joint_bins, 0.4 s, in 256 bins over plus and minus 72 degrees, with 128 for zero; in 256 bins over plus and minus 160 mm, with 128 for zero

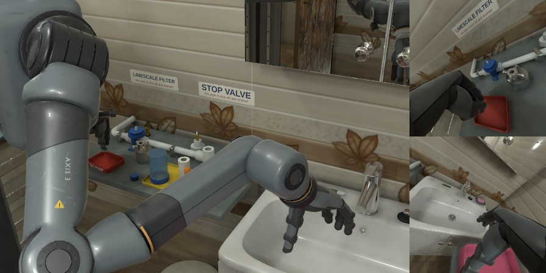R joints -32 35 15 130 38 -63 4, 389 -424 216, 0 1 -100, 100 0 0, 96, tips 17 -13 122, 29 106 123, 6 107 125, -18 107 121. L joints 3 85 -74 124 -6 -69 141, 311 390 82, 0 1 -100, -60 -80 -1, 4, tips 16 -36 123, 24 -56 125, 6 -56 124, -13 -42 58. Torso joints 911. Base. Camera -158 -917 819, 48 74 -48, 82 -57 -5

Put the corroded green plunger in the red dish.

128 128 128 128 128 128 128 255 128 128 128 128 128 128 128 128 128 128 128 128 129 127 126 126 127 129 129 0 128 128 128 128 128 128 128 128 128 128 128 128 128 128 128 128
